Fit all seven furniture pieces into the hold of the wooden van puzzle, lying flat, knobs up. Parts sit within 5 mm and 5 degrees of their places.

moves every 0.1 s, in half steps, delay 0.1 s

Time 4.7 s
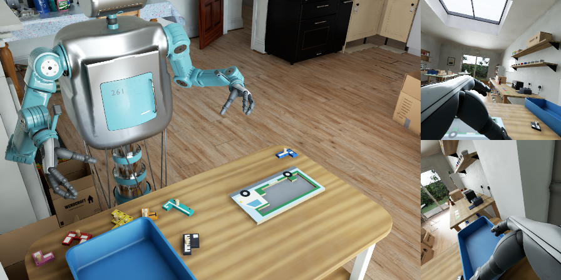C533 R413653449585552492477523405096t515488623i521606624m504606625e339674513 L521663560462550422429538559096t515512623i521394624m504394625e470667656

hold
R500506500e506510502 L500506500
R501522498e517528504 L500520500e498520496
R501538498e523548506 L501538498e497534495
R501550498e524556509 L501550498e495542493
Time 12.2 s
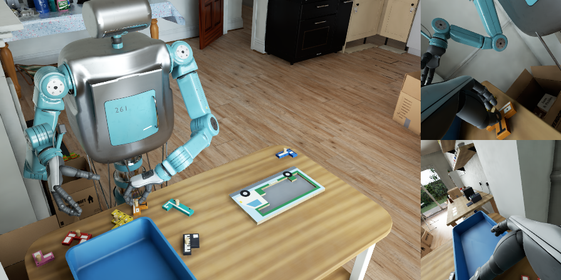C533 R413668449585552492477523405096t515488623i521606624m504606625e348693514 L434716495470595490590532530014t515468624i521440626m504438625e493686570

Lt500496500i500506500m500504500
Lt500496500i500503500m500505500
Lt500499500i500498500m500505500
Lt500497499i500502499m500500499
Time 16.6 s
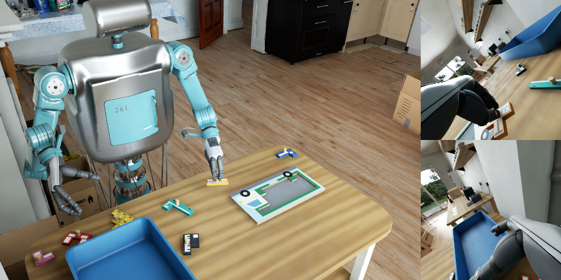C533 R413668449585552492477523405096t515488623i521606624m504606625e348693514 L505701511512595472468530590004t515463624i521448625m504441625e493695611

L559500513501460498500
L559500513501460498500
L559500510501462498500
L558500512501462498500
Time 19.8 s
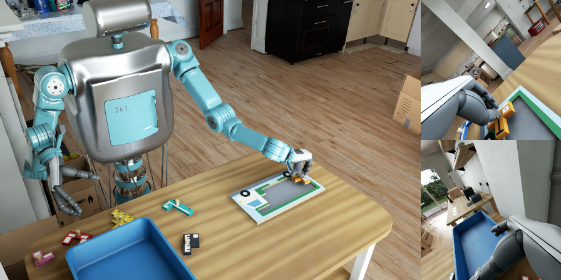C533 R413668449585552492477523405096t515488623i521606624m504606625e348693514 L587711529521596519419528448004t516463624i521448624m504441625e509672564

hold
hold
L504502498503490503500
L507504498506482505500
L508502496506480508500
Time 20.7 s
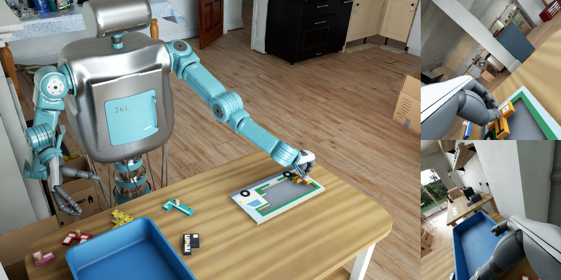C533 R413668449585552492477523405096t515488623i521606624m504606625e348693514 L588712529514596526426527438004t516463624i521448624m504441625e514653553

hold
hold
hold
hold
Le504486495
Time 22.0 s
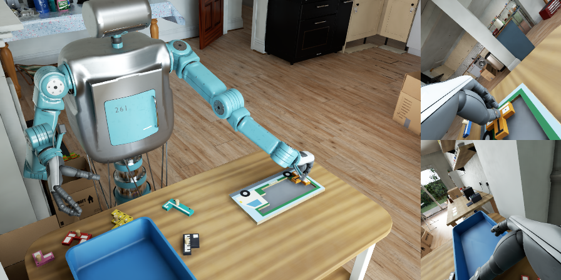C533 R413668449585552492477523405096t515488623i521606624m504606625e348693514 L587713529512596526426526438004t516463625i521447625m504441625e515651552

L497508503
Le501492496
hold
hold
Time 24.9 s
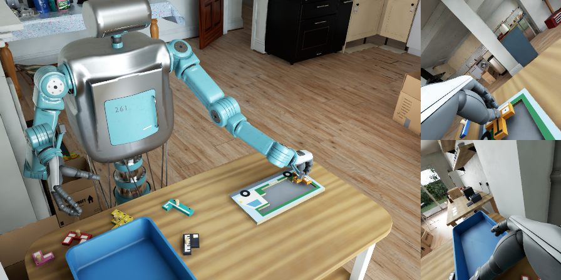C533 R413668449585552492477523405096t515488623i521606624m504606625e348693514 L588711529522595522430531436004t515463625i521448624m504441625e512661557

L500506500
L500506500
L500506500
L499506502
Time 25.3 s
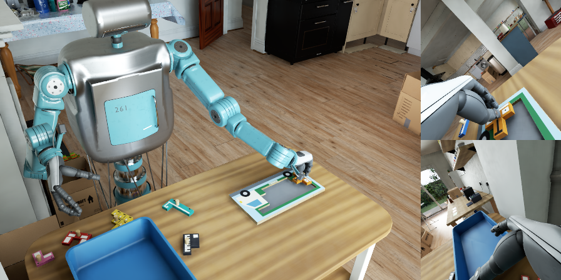C533 R413668449585552492477523405096t515488623i521606624m504606625e348693514 L588713529522595522430531436004t515463625i521448624m504441625e512661557

L500506503
L500506503
L500506503
hold
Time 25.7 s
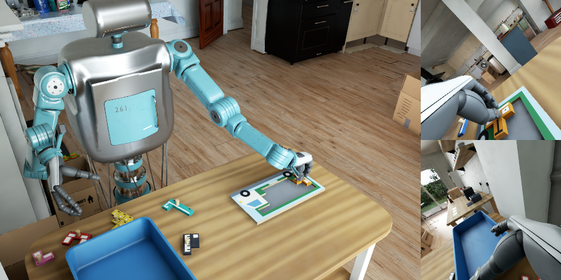C533 R413668449585552492477523405096t515488623i521606624m504606625e348693514 L588714529522595522430531436004t515463625i521448624m504441625e512662557

hold
hold
hold
L500500500
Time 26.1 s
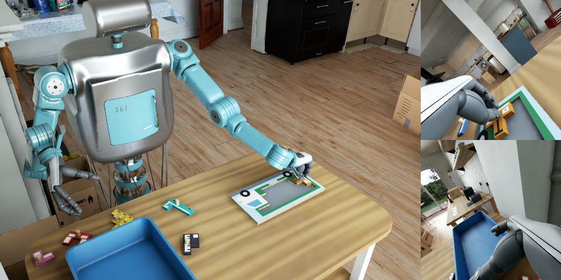C533 R413668449585552492477523405096t515488623i521606624m504606625e348693514 L588714529522595522430531436004t516463625i521448624m504441625e512662557

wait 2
Lt499498499m500502499
L500502500t501500500m500501500
Lt500501500i500499500m500499500
Lt500502500i500498500m500498500
Lt499503500i500497500m500497500
Lt500503500i500496500m500497500
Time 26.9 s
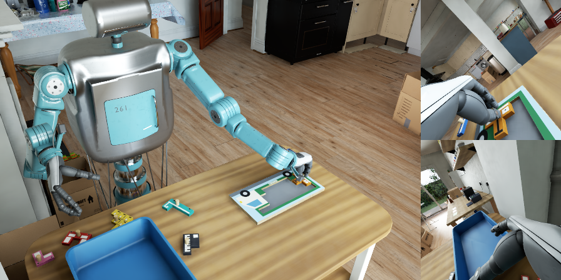C533 R413668449585552492477523405096t515488623i521606624m504606625e348693514 L588714529522595522430531436007t516465625i521447624m504439625e512662557

Lt500507500i500491501m500494500
Lt500506500i500491501m500496500
Lt499506500i500493501m500499500
L500500500t499503500m500502500
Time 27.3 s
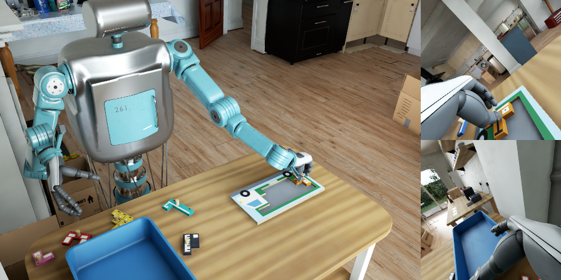C533 R413668449585552492477523405096t515488623i521606624m504606625e348693514 L588714529522595522430531436017t516469625i521439625m504434625e512662557

L500484500t499505499i500496500m500499499
L500462500t499505499i500497500m500498500
L498452512498508499500t500502500
L495456527498516499500t500499500
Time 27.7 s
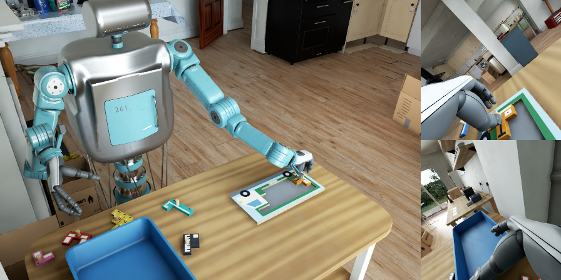C533 R413668449585552492477523405096t515488623i521606624m504606625e348693514 L588711529522595522429531436025t515474624i521434625m504434625e512663558

L489468548500522500500
L485480565501528498500t500499500
L482490581501532498500
L479496594498534499500
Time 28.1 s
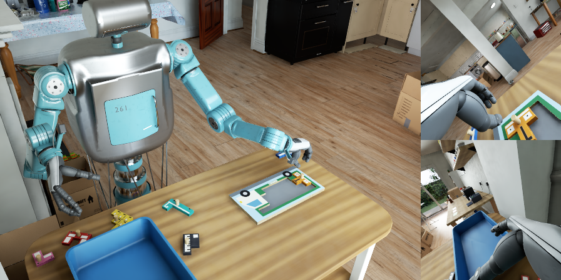C533 R413668449585552492477523405096t515488623i521606624m504606625e348693514 L585704540526595517419531450025t515473624i521434625m504433625e509682581

L478498601498538499500
L477500603498540499500
L478504601498538499500
L480514593498536499500
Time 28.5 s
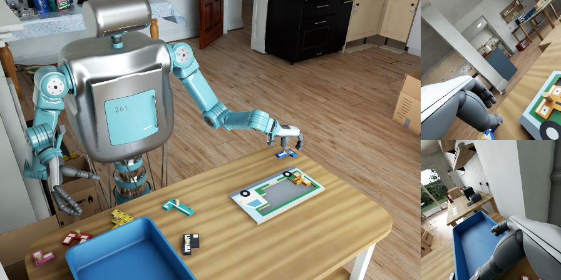C533 R413668449585552492477523405096t515488623i521606624m504606625e348693514 L581703559530595509410531471025t515473624i521434625m504433625e504690604

L482524578500532500500
L488534552500524500500
L494544526500514500500e476494550
L498544509
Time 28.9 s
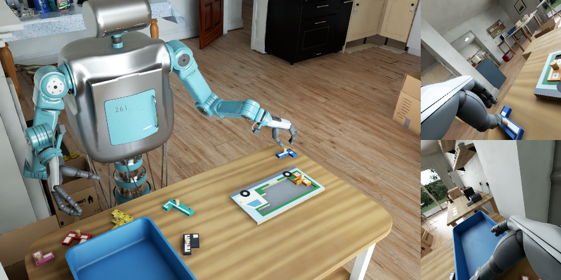C533 R413668449585552492477523405096t515488623i521606624m504606625e348693514 L577709575532595501405532494025t515473624i521434625m504433625e495689631

L500536503
L499522502499500502500
hold
L500502500500500500500
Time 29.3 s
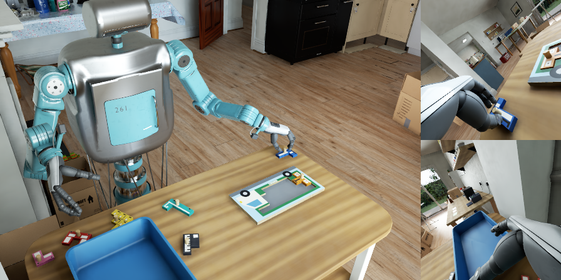C533 R413668449585552492477523405096t515488623i521606624m504606625e348693514 L577715576531595500405531495025t515473624i521434625m504433625e493690631

hold
hold
Lt500498500i500502500m500503500
L500502500t500496500i500505500m500505500
Lt500496500m500505500
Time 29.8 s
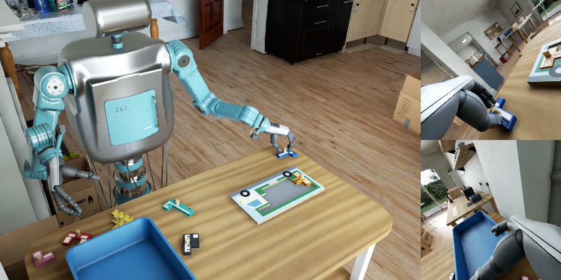C533 R413668449585552492477523405096t515488623i521606624m504606625e348693514 L577715576532595500405531495023t515473624i521434625m504435626e493690631

L501502498t500496500i500505500m500506500
L500502500t500497500i500505500m500505500
L500502500t500497500i500505500m500506500
Lt500496500i500505500m500506500
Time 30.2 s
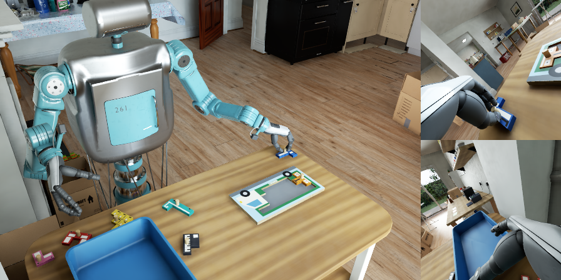C533 R413668449585552492477523405096t515488623i521606624m504606625e348693514 L577716576531595500405531495011t515468624i521442625m504442626e493690631

Lt500496500i500505500m500506500
Lt499500500i500501500m500501499
L500500500t500496498i500503498m500502498
Lt501493498i500504498
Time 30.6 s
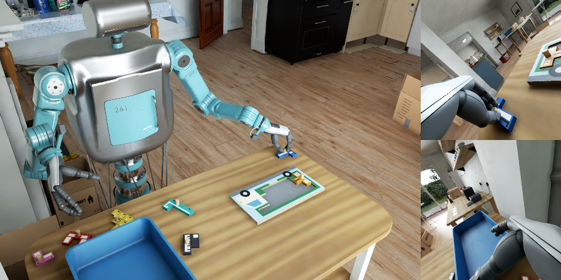C533 R413668449585552492477523405096t515488623i521606624m504606625e348693514 L578716576531595500405531495008t515467624i521444626m504444626e493690631

L500498500
L500492500i499504499m500503499
L500484500
L500472500
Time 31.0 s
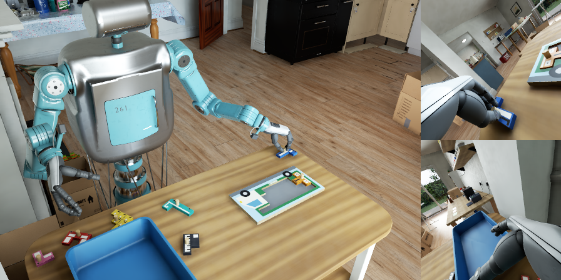C533 R413668449585552492477523405096t515488623i521606624m504606625e348693514 L577714575531595500405531495006t516466624i521444625m504445625e494690631

L500462500t500496499i500503499m500502499
L502458501
L500464500
L500478500
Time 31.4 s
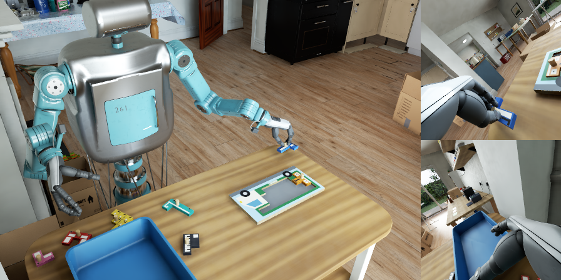C533 R413668449585552492477523405096t515488623i521606624m504606625e348693514 L578707576531595500405531495006t516466624i521444625m504445625e495689631

hold
hold
hold
L494488482t499496499i500502499m500501500
L487476463499502502500t499497499e519500477
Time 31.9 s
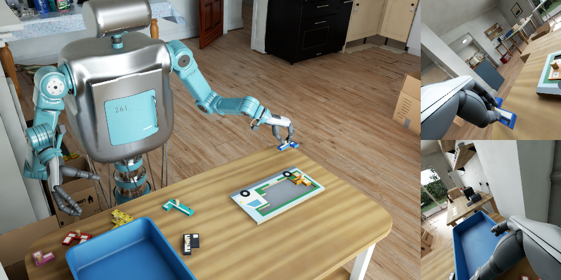C533 R413668449585552492477523405096t515488623i521606624m504606625e348693514 L578705576531595500405531495006t516466624i521444625m504445625e496688631

L477478437499504504500e522504461
L470486418499506504500e519508443
L466494404499506504500e513512428
L463498397497506503500e510512422
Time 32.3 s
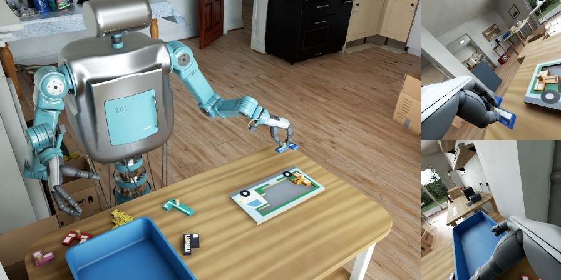C533 R413668449585552492477523405096t515488623i521606624m504606625e348693514 L572701561529596498404529498006t515466624i521445625m504445626e501690619

L460498394497506503500
L460500394498508506500
L462502396498508506500
L464502400499506504500
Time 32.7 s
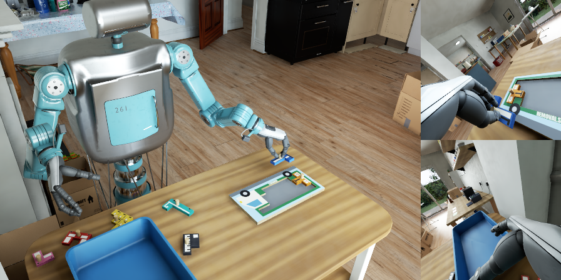C533 R413668449585553492477523405096t515488623i521606624m504606625e348693514 L565701541527596496404527501006t515466624i521445625m504445626e502691605

L466506409497506503500
L472514425497506503500
L481528448
L489540470499502502500
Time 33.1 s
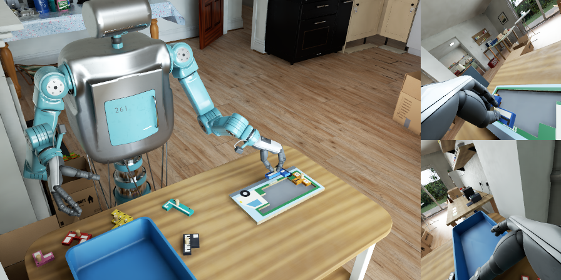C533 R413668449585553492477523405096t515488623i521606624m504606625e348693514 L557703520524597494403524506006t515466624i521445625m504445626e499691588

L493538486e495502503
L498530499
L502516501
hold
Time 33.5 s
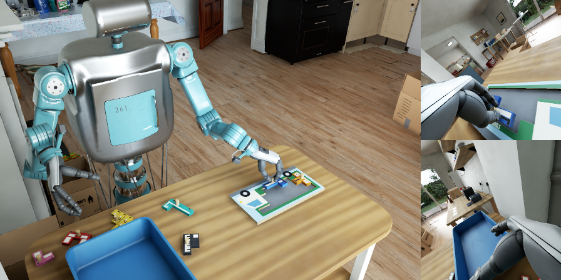C533 R413668449585552492477523405096t515488623i521606624m504606625e348693514 L556710518523597494403524506006t515466624i521445625m504445626e498691589

hold
L500500500
hold
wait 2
L500502500502498507500
